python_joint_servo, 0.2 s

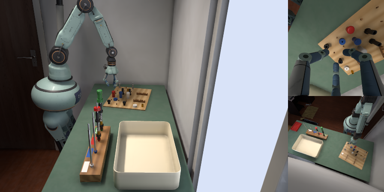R joints -13 21 134 -5 21 4, 337 72 149, 0 -2 -100, 97 22 -1, 42, tips 0 -29 146, 25 15 147, -25 15 147. Torso joints 319. Base. Camera 528 -1519 776, 3 91 -41, 100 -2 3
arm.servo_j([-0.219, 0.369, 2.336, -0.086, 0.372, 0.075])
arm.gripper.move(0.042)
arm.move_thumb(0.000, -0.029, 0.146)
arm.move_index(0.025, 0.015, 0.147)
arm.move_middle(-0.025, 0.015, 0.147)
torso.move(0.319)
base.move(0.000, 0.000, 0.000)

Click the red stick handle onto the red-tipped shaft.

arm.servo_j([-0.326, 0.463, 2.310, -0.095, 0.300, 0.193])
